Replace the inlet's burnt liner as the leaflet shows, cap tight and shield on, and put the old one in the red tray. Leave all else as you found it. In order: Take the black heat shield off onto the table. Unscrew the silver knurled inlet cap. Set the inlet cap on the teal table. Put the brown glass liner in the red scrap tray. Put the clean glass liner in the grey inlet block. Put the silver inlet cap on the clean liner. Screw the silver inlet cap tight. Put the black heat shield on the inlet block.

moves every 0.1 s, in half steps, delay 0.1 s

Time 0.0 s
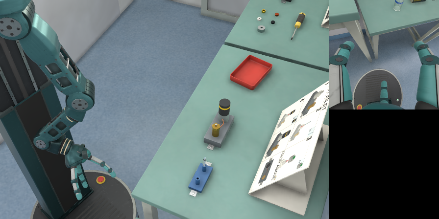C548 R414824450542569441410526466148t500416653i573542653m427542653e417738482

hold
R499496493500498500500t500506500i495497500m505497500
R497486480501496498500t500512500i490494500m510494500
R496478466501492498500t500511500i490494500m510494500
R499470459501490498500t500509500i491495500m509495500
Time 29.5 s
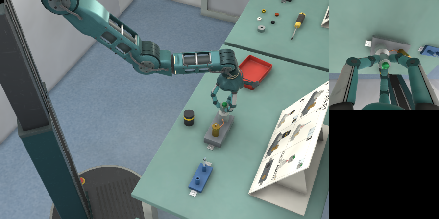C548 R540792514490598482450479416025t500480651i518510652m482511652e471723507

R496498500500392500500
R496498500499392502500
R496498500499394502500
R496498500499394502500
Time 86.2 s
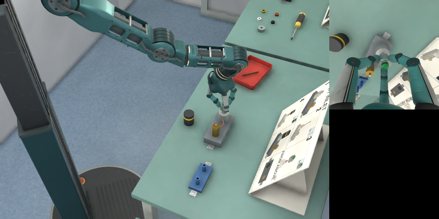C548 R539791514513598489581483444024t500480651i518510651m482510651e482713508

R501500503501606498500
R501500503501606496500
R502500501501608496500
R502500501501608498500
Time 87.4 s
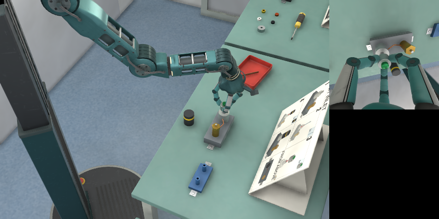C548 R540791513483598495407483469024t500480651i518510651m482510651e467727508

hold
R500500500498502499500
hold
Rt500518491i477486486m523487486
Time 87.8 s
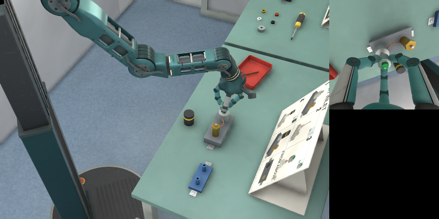C548 R540791513483599496405483476024t500480651i518510651m482510651e466727508

R502500501497498503500t500506497i492495496m508495496
R502500501497494507500t500499500i501500500m499500500
R502500501498488506500t500499500
R502500501499480502500t500499500i501501500m499501500
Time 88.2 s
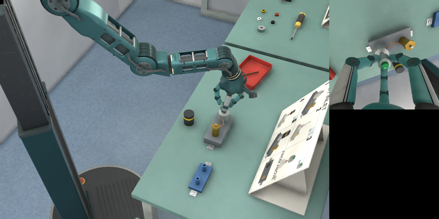C548 R540791513481598494406480473028t500478651i520511652m481511652e468726509

R499500502500464500500t500498500i501501500m499501500
R497500501500444500500t500494500i505503500m495503500
R497500501500420500500t500492501i506504500m494504501
R497500501499400502500
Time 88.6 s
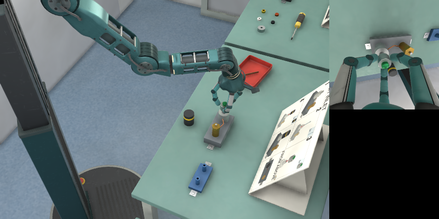C548 R539791514484598486425479438039t500472652i524514652m476514652e470725508

R499498502500390500500t500497501
R500498500500386500500
R498500499500388500500
R498500499500388500500
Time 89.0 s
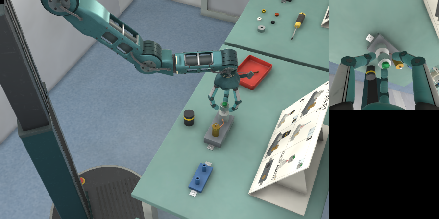C548 R539791514499598478494478403045t500469653i527516652m474515653e473722507

R498500499501388503500
R498500499499388502500
R498498499499388502500
R498500499499388502500
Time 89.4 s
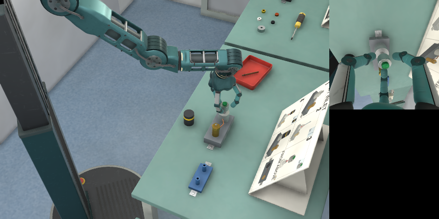C548 R539791513515598484567478429045t500469653i527516652m474515653e478718508

R499500497501388503500
R499500497500388500500
R501498498500388500500
R500500500499386502500
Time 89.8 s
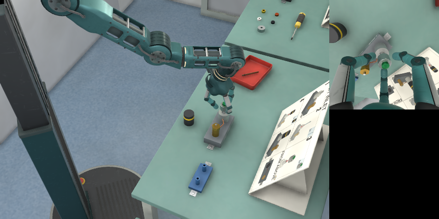C548 R539792513522598500598478501045t500469653i527516652m474515653e480715510

R501498498499386502500
R501500498500388500500
R501500498500388500500
R502500501498388499500
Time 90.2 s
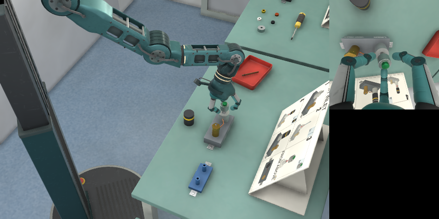C548 R539791513514598516565479573045t500469653i527516652m474515653e479717511

R502500501498388499500
R502500501498388499500
R502500501499388502500
R502500501500388500500
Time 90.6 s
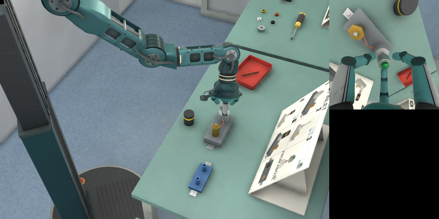C548 R539791513500598521501479598045t500469653i527516652m474515653e475720512

R502500501500388500500
R502500501500388500500
R502500501500388500500
R501500503501390498500
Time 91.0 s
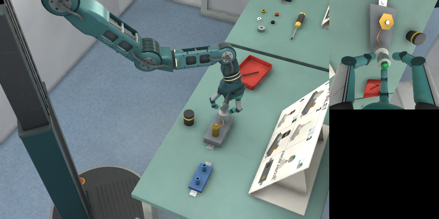C548 R540791513483598513423479560045t500469653i527516652m474515653e471724511

R499500502501406498500
R500500500501428498500
R501500498500458500500
hold
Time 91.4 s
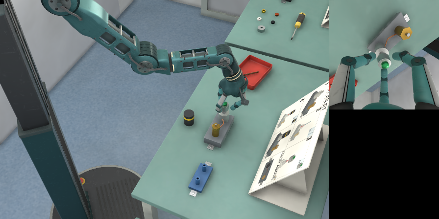C548 R540791513480598503403479514045t500469653i527516652m474515653e469726510

R500500500500498500500
hold
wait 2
Rt500505500i496498500m505497500
hold
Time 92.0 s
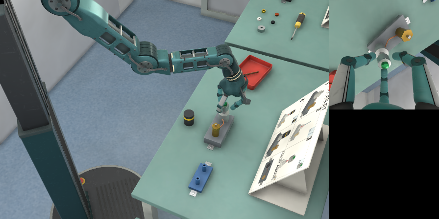C548 R540791513479598502403479511043t500470653i526515652m475515653e469726509

Rt500505500m505497500
Rt500505500i496498500m505497500
Rt500505500i496498500m505497500
Rt500505500i496498500m505497500
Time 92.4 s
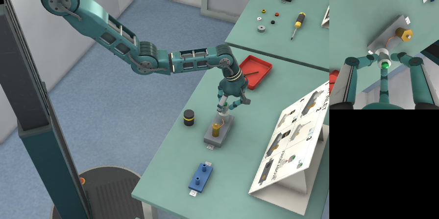C548 R540791513479598502403479511032t500476653i522513652m480512653e469726509

Rt500500499i496498500m501500499
Rt500500499i496498500m500500499
Rt500508497i494496497m509495496
Rt500518493i483490491m521488489
Rt500522490i478487486m526485484
Rt500520491m525485485
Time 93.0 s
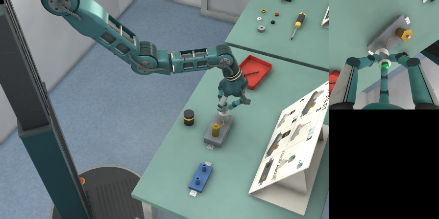C548 R540791513479598502403479511026t500478652i519511652m482511653e469726509

R498500499500512500500
R498500499500534500500
R499500497500562500500
R497500497500588500500
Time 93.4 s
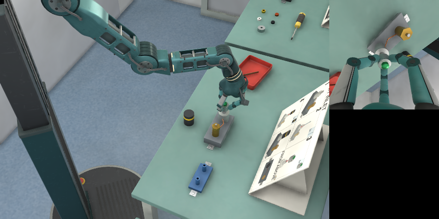C548 R540791513480598504404480522025t500479652i518511652m482510652e469726510

R497500497499602502500
R496500499499606502500
R496500499500608500500t500522489i476486485m527484482
R496500499500608500500t500524487i473485482m530482479
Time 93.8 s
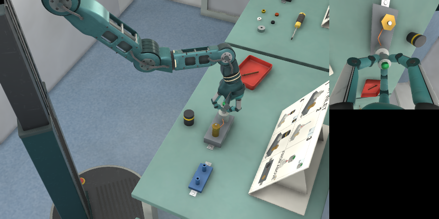C548 R540791513488598516441479578025t500479652i518510651m482510652e471724511

R496498500500606500500t500526485i470483479m533480476
R496498500499606502500t500526486m533480476
R496498500502606501500m533480476
R496498500502608501500m533480476
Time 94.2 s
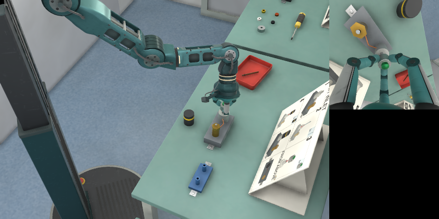C548 R539792513505598520522480595025t500479652i518510651m482510652e476719512

R497498503502606501500
R497498503502606501500
R497498503502606501500
R499498504500606500500
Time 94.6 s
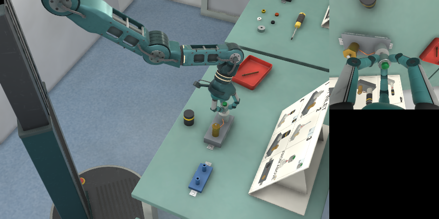C548 R539792513517598512578479559025t500479652i518510651m482510652e479716511

R499498504500608500500
R499498502501608498500
R499498502503606499500
R501498503503606499500
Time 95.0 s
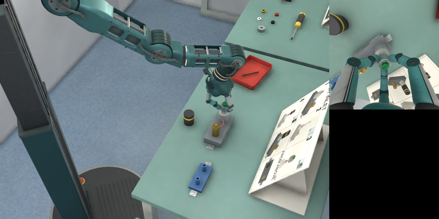C548 R539792513521598496597479487025t500479652i518510651m482510652e480715510

R501498503501608498500
R501498503501608498500
R502498501501608498500
R502498501499608497500
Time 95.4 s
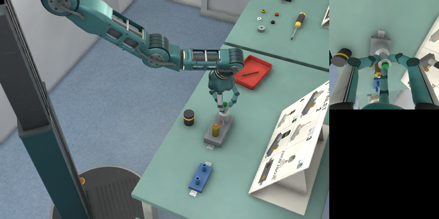C548 R539792514510598482552479417025t500479652i518511651m482510652e477718507

R502498501499608497500
R503498499499608497500
R503498499499606497500
R503498499499606497500
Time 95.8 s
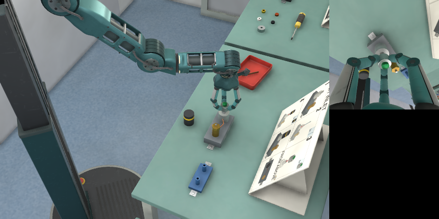C548 R539792514496598479487479403025t500479652i518511651m483510652e474721507

R501498498499608497500
R501498496497608497500
R501498498496598499500i469484479m532481477
R501498498496582499500
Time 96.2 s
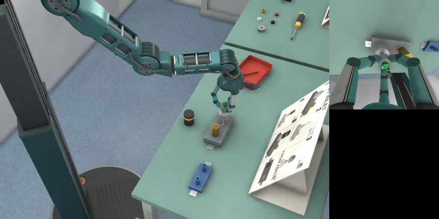C548 R540792514483598488423479440024t500479652i518510651m483510652e470725508

R501498498496556499500
R498498499498526499500
R498498499498506499500
Ri469484479m532480477
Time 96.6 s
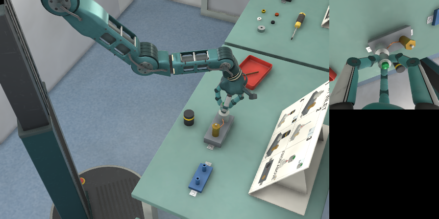C548 R540792514480598496405479477025t500479652i518511651m483510652e469726509

Ri469484479m532480477
Rt500513494i483491491m518489490
R498498499498496499500t500501500i499500500m501500500
R498498499498492499500t500499500i501500500m499500500
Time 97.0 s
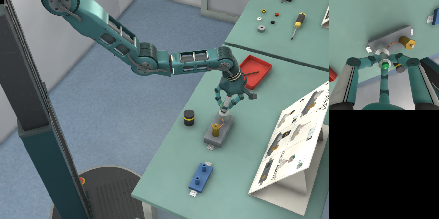C548 R540792514480598496405480477025t500478652i519511652m482510653e468726509

R500500500498486499500t500499500i501501500m499501500
R500500500499472502500t500499499i501501499m499501499
R500500500499454502500t500498499i501501499m498501499
R497500501500432500500t500493500i506504500m492505500
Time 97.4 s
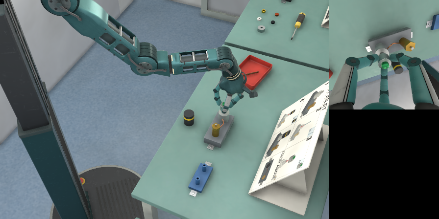C548 R540792514481598492410479462031t500476652i521512652m480511653e469725508

R497500501500408500500t500492500i507504500
R497498501500394500500t500495500i504503500m495503500
R499498502500388500500i501501501
R500500500500386500500
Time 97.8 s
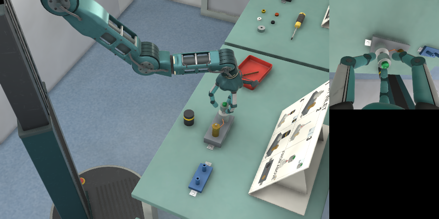C548 R539792514488598482445479419045t500468652i527515652m473515653e470724508

R498500499499386502500t500501501
R498500499501388503500
R498500499501388503500
R498498499500388500500
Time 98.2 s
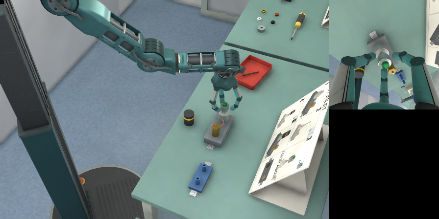C548 R539792514507598480532479408045t500469653i527515653m473516652e477719507

R498498499500388500500
R496500499499388502500
R499500497499386502500
R501500498499386502500
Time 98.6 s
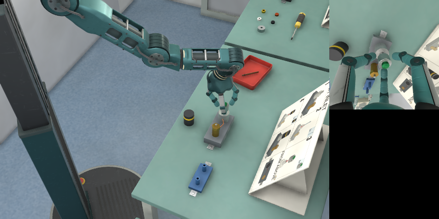C548 R539792513520598491590479461045t500469653i527515653m473516652e480716509

R501498498500388500500
R501498498500388500500
R499500497499388502500
R502500501499388502500
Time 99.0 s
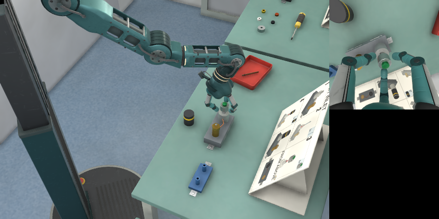C548 R539792513520598507593479530045t500469653i527515653m473516652e480715510

R502500501498388499500
R502500501498386499500
R501500498500386500500
R503500499500388500500
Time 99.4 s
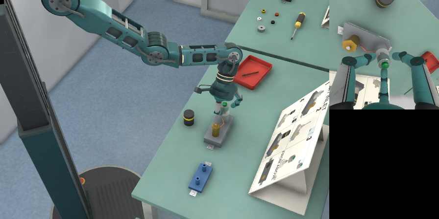C548 R539792513509598519541479589045t500469653i527515653m473516652e477718512

R502500501498388499500
R501500503498386499500
R502500501500388500500
R502502501500388500500
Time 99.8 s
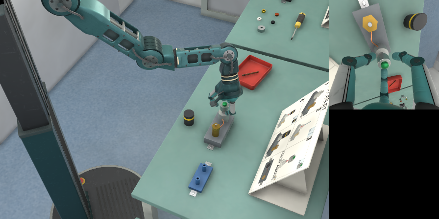C548 R540792513490598518453479586045t500469653i527515653m473516652e471723511

R501500503500388500500
R499500502500398500500
R502500501501414498500
R500500500501442498500
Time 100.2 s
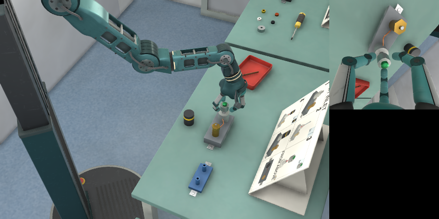C548 R540792514480598507409479536045t500469653i527515653m473516652e469725510

R500500500500474500500
R498500499500494500500
R500500500
hold
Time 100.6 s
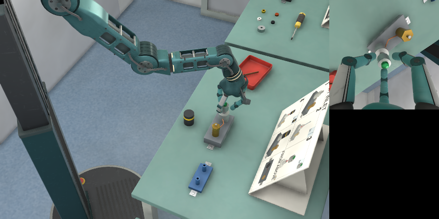C548 R540791513480598502403479511045t500469653i527515653m473516652e469726510

Rt500506500i495497500m504498500
hold
Rt500506499i495497499m504498500
Rt500506500i495497500m504498500
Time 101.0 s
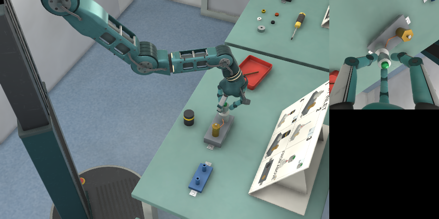C548 R540792513480598502403480511035t500475653i522513653m477514652e469726509

Rt500506500i495497500m504498500
Rt500500499m504498500
Rt500499499i500500499m504498500
Rt500504499i497498499m501499500
Rt500515495i485491493m512493494
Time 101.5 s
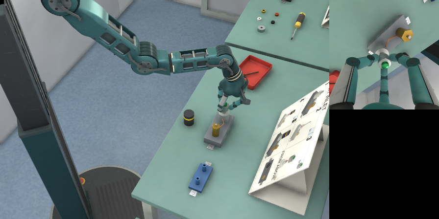C548 R540792513480598502403480511030t500476653i520512653m480511653e469726509

Rt500522490i476486486m521487487
R498500499500512500500t500523489i474484484m524486485
R498500499500534500500t500521490i475485485m522487487
R496500499500562500500t500521490i474485484m523486486
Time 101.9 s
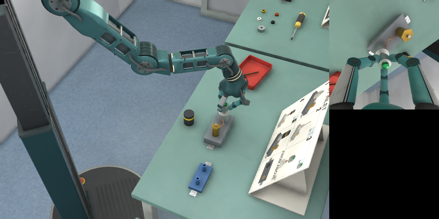C548 R540792513480598503404480518026t500479652i518511652m481511652e469726510

R496500499500586500500t500520491i476486486m522487487
R496500499499602502500t500521490i475485485m523486486
R496500499499608502500t500524488i472483482m526485483
R496500499500608500500t500526486i469482479m529483480
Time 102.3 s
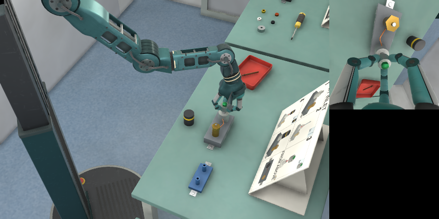C548 R540792513488598516441480578025t500479652i518510652m482511652e471724511

R496500499500606500500t500527485i468481477m530482479
R496500500502608501500
R496498500501608503500
R497498501501606503500
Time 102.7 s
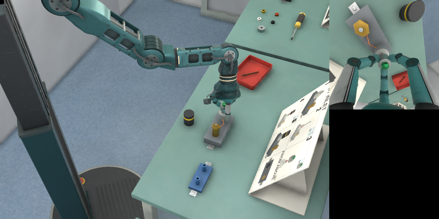C548 R539792513502598521504479598025t500479652i518510652m481511652e474721512

R497500501500606500500
R497498501500606500500
R497498501500608500500
R499500502502608501500
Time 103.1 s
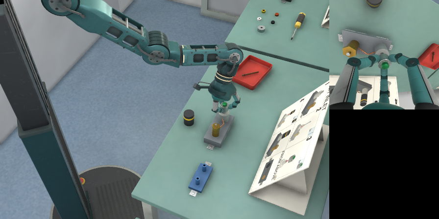C548 R539792513515598514571479567025t500480652i518510652m481511652e478717511

R499498502503608499500
R499498502501606498500
R499500502500606500500
R500498500500608500500
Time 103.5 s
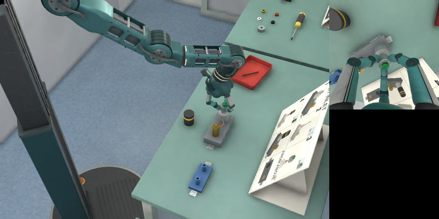C548 R539792513521598499598479497025t500480652i518510652m481511652e480715510

R500498500501608498500
R502500501501608498500
R502500501501608498500
R501498498501608498500
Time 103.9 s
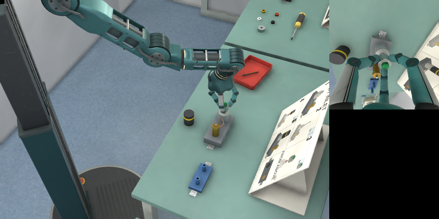C548 R539792514512598483560479422025t500480652i518510652m482511652e478717508

R501498498499606497500
R501500498499608497500
R501500498499608497500
R501498498499608497500
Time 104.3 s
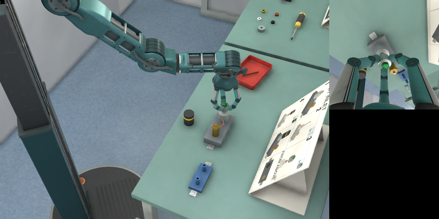C548 R540792514499598479497479402025t500480652i518510652m482511652e475721507

R501500498498608499500
R500500496498608499500
R499498497498606499500
R499500497497598497500
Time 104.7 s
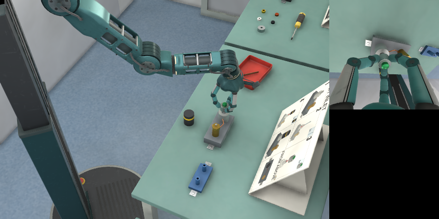C548 R540792514484598487429479433025t500479652i518510652m482511652e471724507

R499500497497582497500
R498498499498556499500
hold
hold
